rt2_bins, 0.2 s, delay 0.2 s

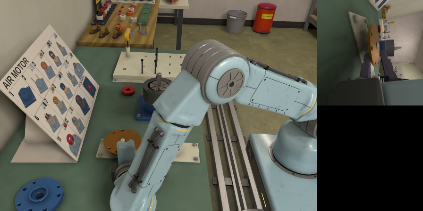R 574 71 6, 25 -94 -23, 6 -22 97, 22. Base. Camera 463 624 574, 3 -81 -58, -100 -5 2

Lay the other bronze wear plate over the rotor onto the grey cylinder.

0 128 128 128 128 128 128 255 128 128 128
